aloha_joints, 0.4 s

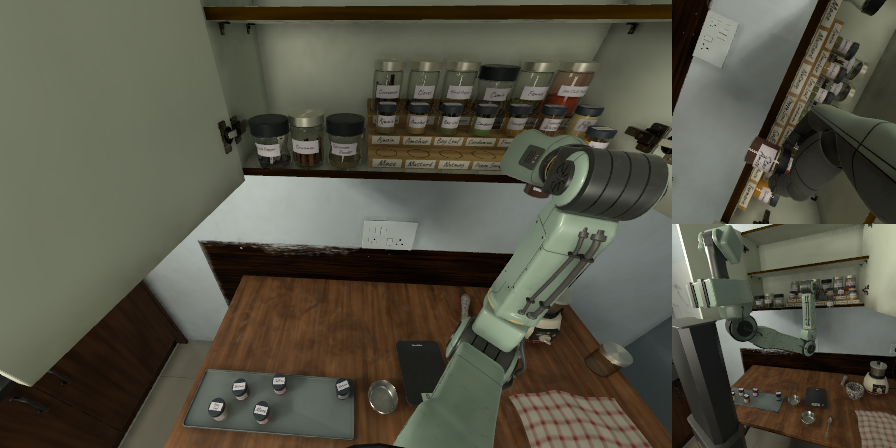R joints 20 56 125 22 -104 -80, 693 -166 790, 77 -58 -27, 60 80 0, 25, tips 19 25 149, 20 85 150, 8 54 76, -13 52 68. Torso joints 771. Base. Head 24 38. Camera 109 34 1004, 72 32 -62, 40 -92 0
[0.353, 0.976, 2.186, 0.378, -1.811, -1.397, 0.22, 0.019, 0.025, 0.149, 0.020, 0.085, 0.150, 0.008, 0.054, 0.076, -0.013, 0.052, 0.068, 0.771, 0.000, 0.000, 0.000, 0.415, 0.664]

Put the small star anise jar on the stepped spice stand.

[0.366, 1.023, 2.131, 0.400, -1.798, -1.402, 0.08, 0.021, 0.045, 0.144, 0.022, 0.064, 0.145, 0.008, 0.054, 0.075, -0.013, 0.052, 0.068, 0.771, 0.000, 0.000, 0.000, 0.415, 0.664]
